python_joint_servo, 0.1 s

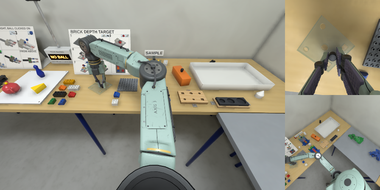R joints -7 101 -89 67 100 -95 -128, 700 417 33, 0 1 -100, 39 -92 -1, 18. Torso joints 552. Base. Camera 235 22 485, 69 19 -70, 27 -96 0
arm.servo_j([-0.126, 1.766, -1.555, 1.166, 1.749, -1.654, -2.235])
arm.gripper.move(0.018)
torso.move(0.552)
base.move(0.000, 0.000, 0.000)

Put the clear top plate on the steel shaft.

arm.servo_j([-0.129, 1.773, -1.549, 1.160, 1.751, -1.665, -2.236])
arm.gripper.move(0.001)
